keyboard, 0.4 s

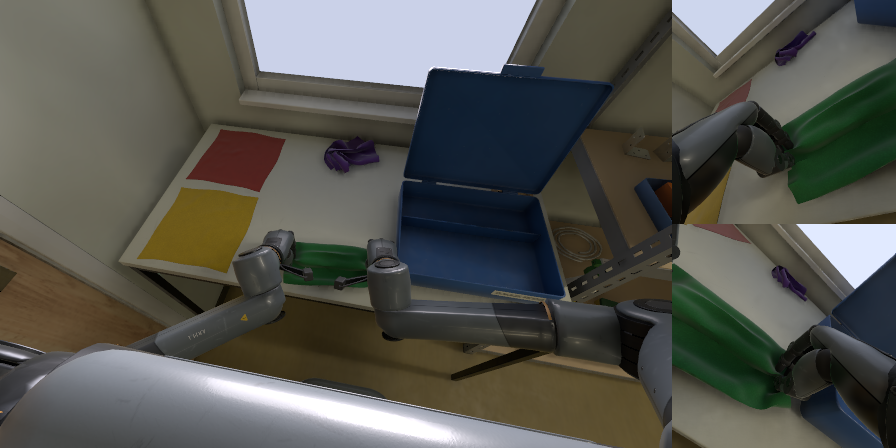R 95 659 315, 4 100 8, 11 -8 99, 3, tips 16 37 123, 24 58 125, 6 55 124, -13 54 121. L -119 659 339, 3 100 7, 0 7 -100, 4, tips 16 -34 124, 24 -55 125, 6 -54 125, -13 -51 121. Base. Head 10 56. Camera 1477, 0 83 56, 100 0 0

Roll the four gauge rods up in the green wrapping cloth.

R> x3 thumb -1 2 0 index -1 -5 1 middle 0 -5 1 ring 0 -5 0 L> x4 thumb 1 -7 -2 index -1 6 -1 middle 0 3 -1 ring -1 4 0
